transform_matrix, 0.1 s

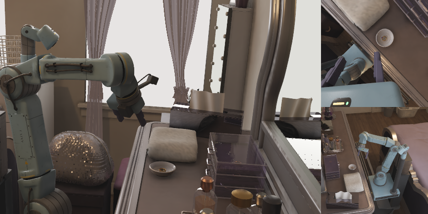R 332 5 165, 33 43 -84, 85 -52 7, 72. Base. Camera 438 -1130 537, -4 96 -27, 100 6 6
matrix: 0.407 0.850 0.333 0.332 0.738 -0.521 0.429 0.005 0.538 0.071 -0.840 0.165; gripper: 0.072
base: 0.000 0.000 0.000

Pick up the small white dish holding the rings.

matrix: 0.407 0.850 0.333 0.332 0.738 -0.521 0.429 0.005 0.538 0.071 -0.840 0.155
